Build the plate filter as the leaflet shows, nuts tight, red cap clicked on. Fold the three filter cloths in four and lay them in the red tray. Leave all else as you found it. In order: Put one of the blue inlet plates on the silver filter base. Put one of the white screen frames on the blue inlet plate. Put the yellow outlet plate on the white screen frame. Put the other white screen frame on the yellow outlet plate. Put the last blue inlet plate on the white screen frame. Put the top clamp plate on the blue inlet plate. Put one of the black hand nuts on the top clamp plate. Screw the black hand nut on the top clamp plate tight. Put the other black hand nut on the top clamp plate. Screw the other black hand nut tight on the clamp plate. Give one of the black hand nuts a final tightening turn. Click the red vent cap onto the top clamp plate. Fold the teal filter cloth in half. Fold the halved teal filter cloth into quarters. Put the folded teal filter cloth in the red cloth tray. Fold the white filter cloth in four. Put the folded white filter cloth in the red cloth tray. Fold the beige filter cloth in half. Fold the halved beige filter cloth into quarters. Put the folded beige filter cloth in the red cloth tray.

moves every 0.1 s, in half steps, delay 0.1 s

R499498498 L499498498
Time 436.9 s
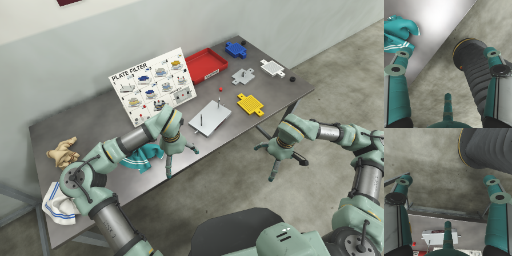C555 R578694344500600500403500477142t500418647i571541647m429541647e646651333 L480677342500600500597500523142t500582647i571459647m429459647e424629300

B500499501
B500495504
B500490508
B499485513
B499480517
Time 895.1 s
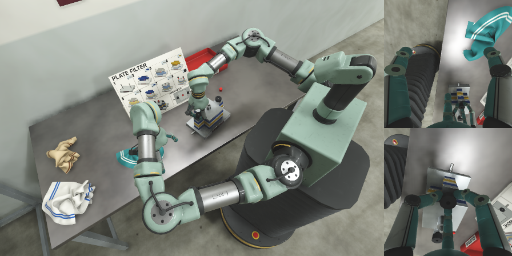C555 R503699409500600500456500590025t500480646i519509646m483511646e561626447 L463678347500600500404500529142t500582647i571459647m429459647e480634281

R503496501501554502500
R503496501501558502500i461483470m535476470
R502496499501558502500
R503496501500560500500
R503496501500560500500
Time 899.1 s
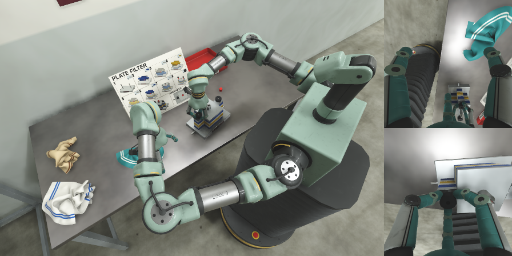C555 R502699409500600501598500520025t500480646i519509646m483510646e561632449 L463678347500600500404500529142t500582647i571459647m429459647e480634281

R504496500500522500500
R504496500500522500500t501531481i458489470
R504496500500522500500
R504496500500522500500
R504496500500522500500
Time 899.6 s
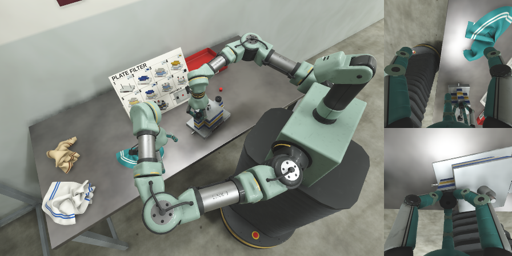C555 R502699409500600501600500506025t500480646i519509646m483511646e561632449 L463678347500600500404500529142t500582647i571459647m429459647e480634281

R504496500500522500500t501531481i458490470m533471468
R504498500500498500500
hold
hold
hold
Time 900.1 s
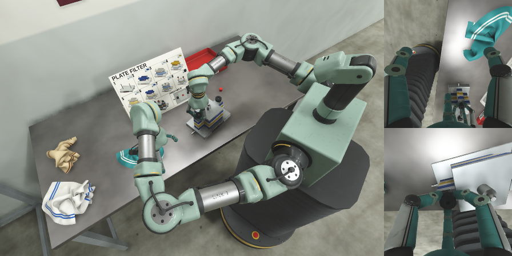C555 R502699409500600501600500505025t500480646i518510646m482510646e561632449 L463678347500600500404500529142t500582647i571459647m429459647e480634281

hold
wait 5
R504496499500508500500
R504496499500516500500
R504496499500522500500
R504496499501524502500
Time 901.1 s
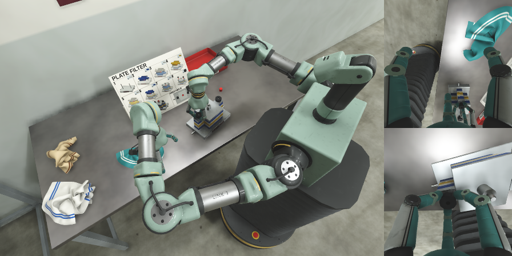C555 R502699409500600500600500500025t500480646i518511646m482510646e561632449 L463678347500600500404500529142t500582647i571459647m429459647e480634281

R504496499501524502500
R504496499500524500500
R504496499500526500500
R504496499500524500500
R504496499500520500500
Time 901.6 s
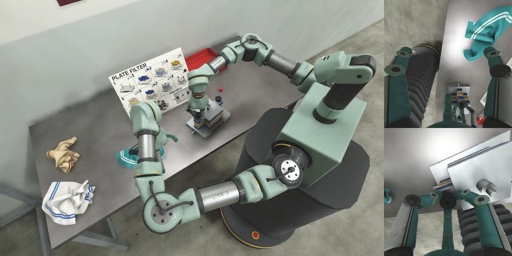C555 R502699409500600500599500486026t500480646i518511646m482510646e560633449 L463678347500600500404500529142t500582647i571459647m429459647e480634280

R504496499500516500500
R504496499500514500500
R504496499501512502500i459489472
R504496499501512502500
R504496499501510502500
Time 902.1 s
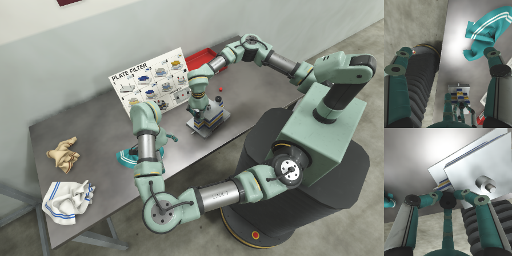C555 R502699409500600501598500478026t500480646i518511646m482510646e561633449 L463678347500600500404500529142t500582647i571459647m429459647e480634280

R504498499500510500500
R504498500500510500500
R504496500500510500500
R504496500500510500500
R504496499500510500500
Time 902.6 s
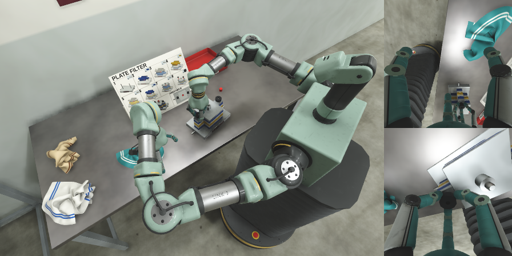C555 R502699409500600501597500474026t500480646i518511646m482510646e561633449 L463678347500600500404500529142t500582647i571459647m429459647e480634280

R504498499500512500500
R504498499500512500500
R504496500500512500500
R504496500500510500500
R504496500500510500500
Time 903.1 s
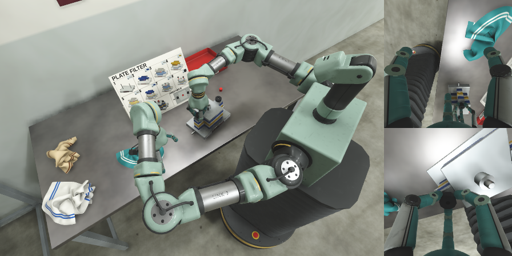C555 R502699409500600500595500470025t500480646i518512646m483511646e560633449 L463678347500600500404500529142t500582647i571459647m429459647e480634280

R503496501501512502500i466482473m532471467
R503496501500512500500i470478475m532470468
R503496501500516500500
R503496501500520500500i470477475
R503496503500520500500
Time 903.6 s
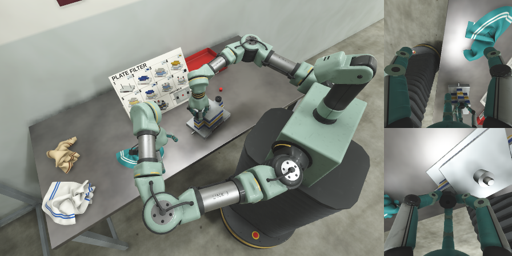C555 R503699409500600501593500463024t500479646i512516645m484510645e560634449 L463678347500600500404500529142t500582647i571459647m429459647e480634281

R501496504500516500500i470477476m531471469
R501498504500514500500
R501498504500512500500i470477475m530471469
R501498504501512502500
R501498504501512502500i470476475
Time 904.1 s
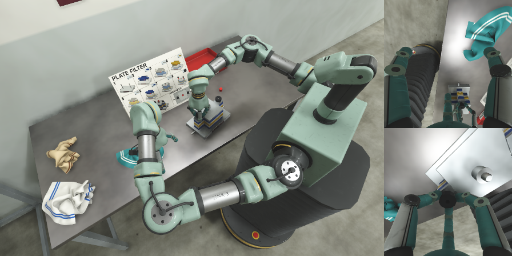C555 R503699409500600501590500456024t500478646i514515646m486511645e560634449 L463678347500600500404500529142t500582647i571459647m429459647e480634281

R502498506501516502500
R502498506500520500500
R502498506500524500500i470476475m528470470
R502498506500526500500
R502498506500526500500
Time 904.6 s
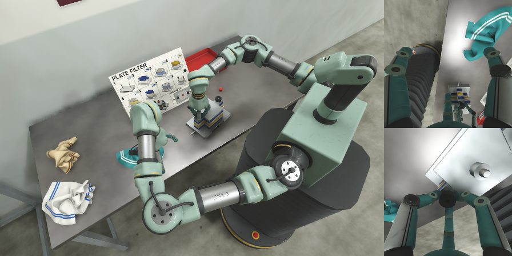C555 R503699408500600501585500447024t500478646i516513646m487511645e560634449 L463678347500600500404500529142t500582647i571459647m429459647e480634281

R501498508498526501500t500534480i470477476m526470471
R501498508498522501500
R504498500500496500500
hold
Rm524469472
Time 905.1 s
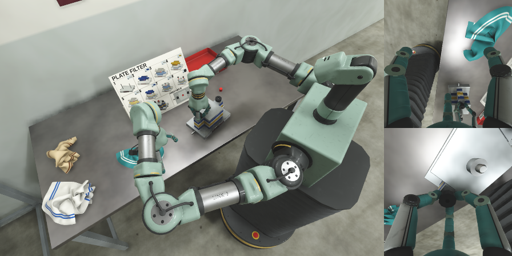C555 R503699408500600501581500442024t500477647i517512646m488511645e560635449 L463678347500600500404500529142t500582647i571459647m429459647e480634281

hold
Ri471476476
Ri471476477m524469473
R503498503
hold
Rt500535479i472476477m523470473
hold
Rt500528485i478481484m521476480
Rt500510496i492493496m507492495
Rt500499500i501500500m499500500
Rt500498500i501501500m498501500
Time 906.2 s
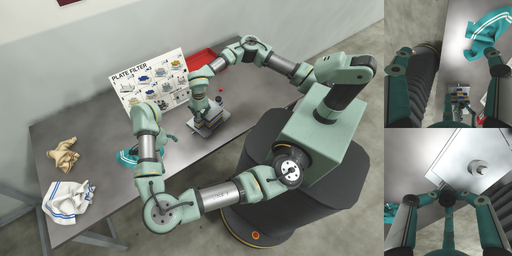C555 R503699408500600501583500444026t500476647i517513646m487511645e560634449 L463678347500600500404500529142t500582647i571459647m429459647e480634281

Rt500497500i502501500m497501500
Rt500496500i503502500m497501500
Rt500490499i511504500m486505500
Rt500493499m483505500
Rt500496500m488504501
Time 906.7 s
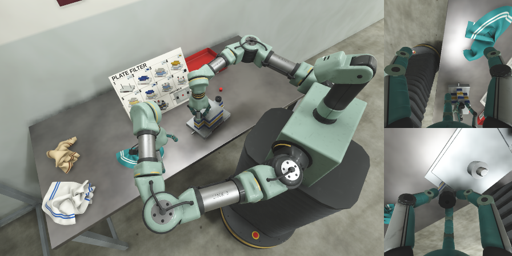C555 R503699409500600501583500444047t500466646i526516646m475516646e560634449 L463678347500600500404500529142t500582647i571459647m429459647e480634281

Ri504501500
R504494499m500500501
R504484500500498500500
R503470501498494501500
R501454504498490501500
R501444508498484501500
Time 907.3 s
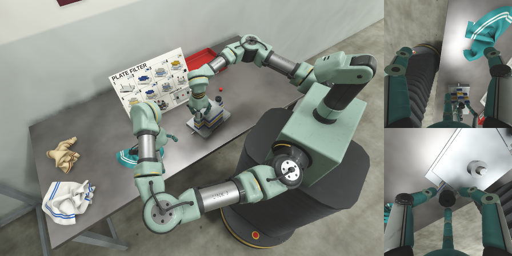C555 R503697409500600501584500445052t500466647i529517646m470517647e560632449 L463678347500600500404500529142t500582647i571459647m429459647e480634281

R504446511498476501500
R507452512498468501500
R514462514500460500500
R519468516500458500500
R525474520500456500500
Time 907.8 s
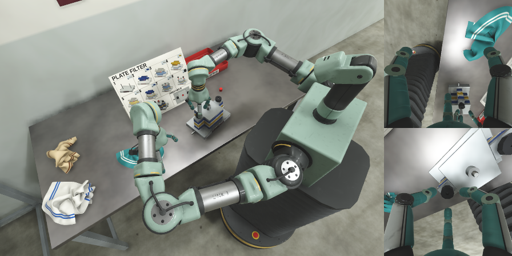C555 R503687411500600500592500462052t500466647i529517646m471517647e563626450 L463678347500600500404500529142t500582647i571459647m429459647e480634281

R527480522500456500500
R528486524500456500500
R528492524500458500500
R529496525500458500500
R530498527500458500500
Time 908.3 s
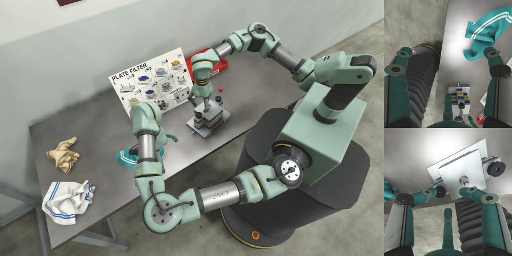C555 R508685415500600500600500490052t500466647i529517646m471517647e568623454 L463678347500600500404500529142t500582647i571459647m429459647e480634281

R531498531500456500500
R534498532500456500500
R534496534500456500500
R537496535500458500500
R537498535500458500500
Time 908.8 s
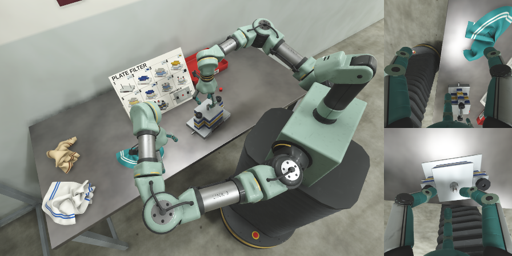C555 R513685420500600500599500517052t500466647i529517646m471517647e572622459 L463678347500600500404500529142t500582647i571459647m429459647e480634281

R537498535500458500500
R536498533500456500500
R536498533500456500500
R535498531500456500500
R533498530500458500500
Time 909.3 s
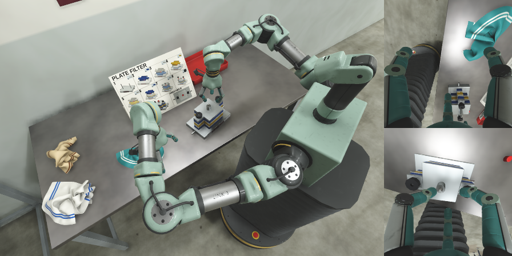C555 R520685428500600500588500547052t500466647i529517646m471517647e581621465 L463678347500600500404500529142t500582647i571459647m429459647e480634280

R530500529500458500500
R530504527500458500500
R529514525500456500500
R528520524500458500500
R525524520500460500500
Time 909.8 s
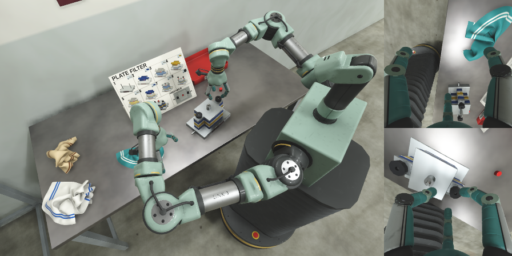C555 R525685433500600500573500568052t500466647i529517646m471517647e586620469 L463678347500600500404500529142t500582647i571459647m429459647e480634280

R522522517500466500500
R516518513500474500500
R512514510500480500500
R509508507
hold
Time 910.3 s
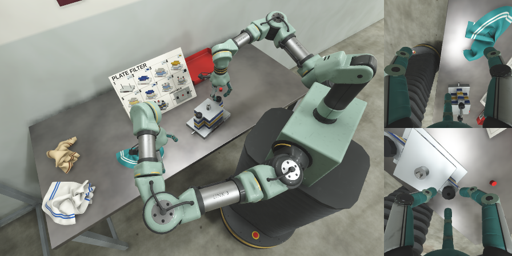C555 R528690436500600500555500583052t500466647i529517646m471517647e589622472 L463678347500600500404500529142t500582647i571459647m429459647e480634280

R505500502500498500500
hold
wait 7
R504512499t500501499m501499499
R503528497500498500500t500510497i490494497m512493496
R503542497t500504500i498498500m503498500
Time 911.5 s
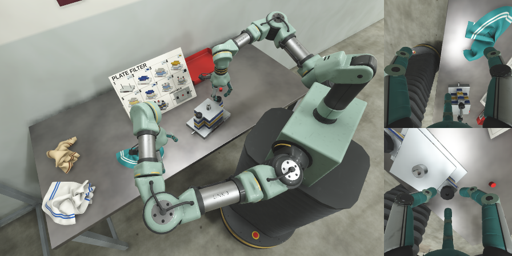C555 R529691437500600500554500584052t500466647i529517646m471517647e589623472 L463678347500600500404500529142t500582647i571459647m429459647e480634280

R503544497t500507498i491494497m510495497
R504532499t500517494i479487490m521488490
R504518499t500498501i501501501m497502501
Ri506504504
Rt500490503i508506504m490505504
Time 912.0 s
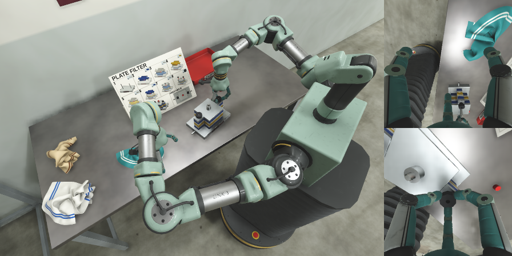C555 R529698436500600500553500585028t500478644i520511643m481511643e588627472 L463678347500600500404500529142t500582647i571459647m429459647e480634280

R502500499t500495501i505503502m495503502
Rt500499500i501501500m499501500
Rm501500500
Rt500504500i496497500m504497500
Rt500505500i495497500m504497500
Rm505497500
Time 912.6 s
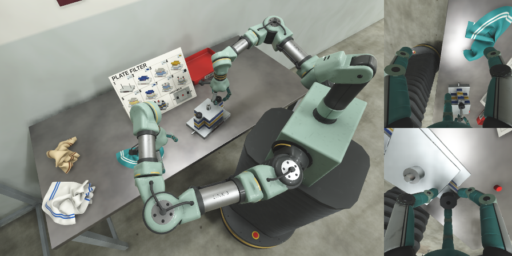C555 R529699436500600500553500585044t500470646i526515647m474515647e588627472 L463678347500600500404500529142t500582647i571459647m429459647e480634280

Rt500505500i495497500m505497500
Rt500505500i495497500m505497500
Rt500505500i495497500m505497500
Rt500505500i499500499m501500499
Rt500505498i491495496m508495496
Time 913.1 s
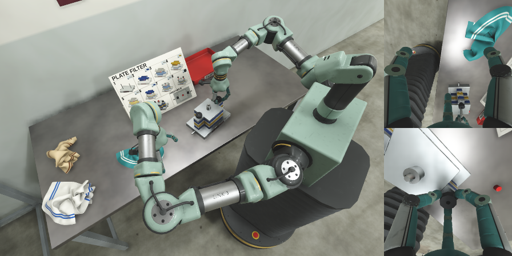C555 R529698436500600500553500585030t500478647i521512647m480511647e588627472 L463678347500600500404500529142t500582647i571459647m429459647e480634280

Rt500517491i476486485m523487486
Rt500527483i464479473m535480474
Rt500530481i461478468m538478469
Ri462479470
Rm537478470
Rt500526484i464481473m535479473
Rt500521489i470485481m529483481
Rt500523487i467484478m531481478
Rt500522488i468485479m530482479
R504496500501502502500i469485480m530482480
R504496500501508502500t500525486i465483476m533480476
R504496500500514500500t500527484i462482472m536479472
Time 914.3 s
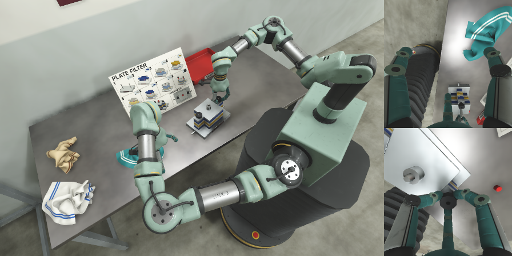C555 R528699436500600500553500585026t500480645i519510646m482511646e588627472 L463678347500600500404500529142t500582647i571459647m429459647e480634280

R504496500500520500500t500529482i461481470m537478470
R504496500500522500500
R504496500500522500500i460483470m536477470
R503496501500522500500
R503496501500522500500i458485470m534475471
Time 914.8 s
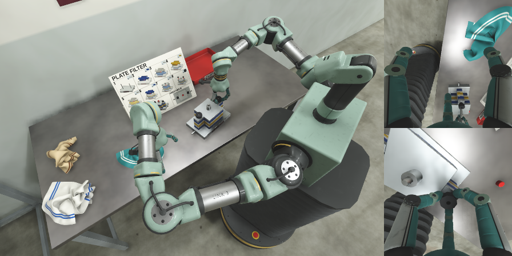C555 R529699436500600500562500579025t500481645i520508646m484512646e588628473 L463678347500600500404500529142t500582647i571459647m429459647e480634280

R503496501500522500500
R503496501501522502500
R503496501501520502500i457487470m532473471
R503496501500516500500
R503496501500514500500i456487469m531471471
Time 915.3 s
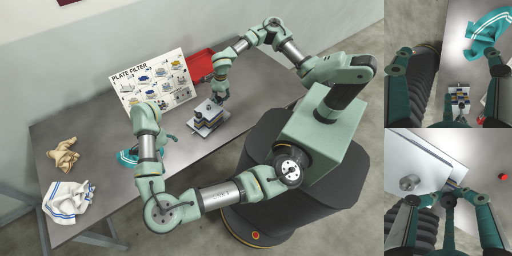C555 R529699436500600500572500570026t500480645i521508646m485514646e588628473 L463678347500600500404500529142t500582647i571459647m429459647e480634280

R503496501500512500500
R503496501500510500500
R503496501500510500500i456488468m529469471
R501496502500510500500
R501496502500510500500
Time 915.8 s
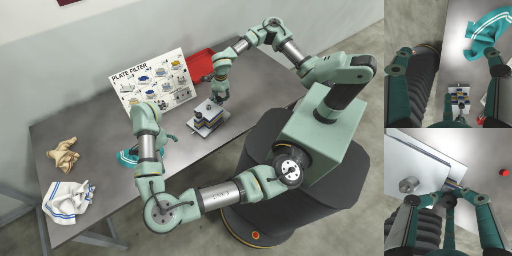C555 R529699436500600500576499565025t500480645i521508646m486514645e588629473 L463678347500600500404500529142t500582647i571459647m429459647e480634281

R501496502500510500500
R501496502500510500500t501529482m528468471
R501496502500510500500
R503498501500498500500t501529482i456487468m527466470
hold
